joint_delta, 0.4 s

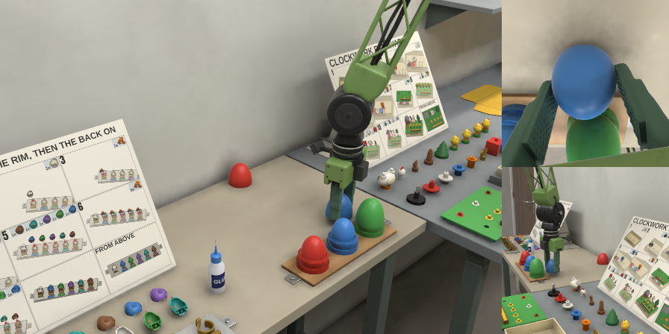R joints 3 34 127 0 20 16, 678 -31 26, 0 0 -100, -33 -95 0, 57. Torso joints 555. Base. Camera 636 1064 699, 19 -86 -47, -97 -22 1

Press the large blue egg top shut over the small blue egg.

R498472491500537352490 B500500500
